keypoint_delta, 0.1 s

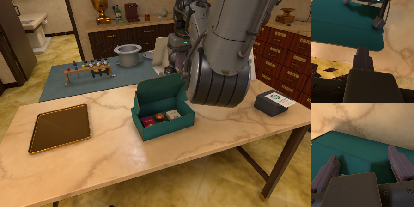R 5 511 801, -39 87 -28, 72 49 50, 94. L 81 289 687, -8 97 21, 93 0 37, 0. Base. Camera 1402, -2 57 82, 100 4 0

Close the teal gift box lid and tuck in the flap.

R499502502501499498503499495 L499504503505500499496500496 B500500500
